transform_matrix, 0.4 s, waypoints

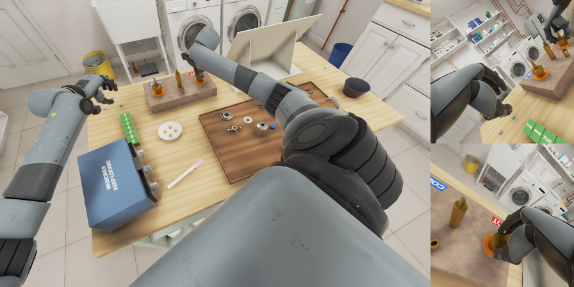R 700 -456 88, -1 0 -100, 92 -38 -1, 33, tips 16 22 123, 26 72 125, 6 70 124, -13 40 61. L 744 -79 148, 33 -33 -89, -62 63 -47, 32, tips 17 -23 124, 26 -71 125, 6 -71 124, -15 -71 121. Base. Head -40 57. Camera 104 -46 588, 42 -36 -83, -65 -76 0
right matrix: 0.384 0.923 -0.008 0.700 0.923 -0.384 0.000 -0.456 -0.003 -0.008 -1.000 0.088; gripper: 0.033; thumb: 0.016 0.022 0.123; index: 0.026 0.072 0.125; middle: 0.006 0.070 0.124; ring: -0.013 0.040 0.061
left matrix: -0.714 -0.619 0.329 0.744 -0.701 0.633 -0.329 -0.079 -0.004 -0.465 -0.885 0.148; gripper: 0.032; thumb: 0.017 -0.023 0.124; index: 0.026 -0.071 0.125; middle: 0.006 -0.071 0.124; ring: -0.015 -0.071 0.121
base: 0.000 0.000 0.000
head: -0.703 0.987

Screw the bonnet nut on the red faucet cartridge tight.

right matrix: 0.933 0.359 -0.006 0.701 0.359 -0.933 -0.003 -0.456 -0.006 0.001 -1.000 0.088; gripper: 0.019; thumb: 0.019 0.035 0.121; index: 0.025 0.064 0.124; middle: 0.006 0.066 0.122; ring: -0.013 0.041 0.058
left matrix: -0.713 -0.619 0.329 0.744 -0.701 0.633 -0.330 -0.079 -0.004 -0.465 -0.885 0.148; thumb: 0.017 -0.022 0.124; middle: 0.006 -0.070 0.125
